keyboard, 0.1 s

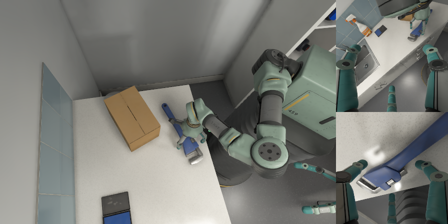R 185 870 270, 5 99 -13, 71 5 71, 116, tips 0 -68 147, 57 33 148, -56 32 148. L 459 572 16, -76 65 4, 5 0 100, 142, tips 0 82 147, 71 -41 147, -71 -41 147. Camera 909, 9 91 41, 100 -10 0

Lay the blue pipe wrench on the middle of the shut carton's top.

R> f2 x38 index 3 2 -1 middle -4 2 -1
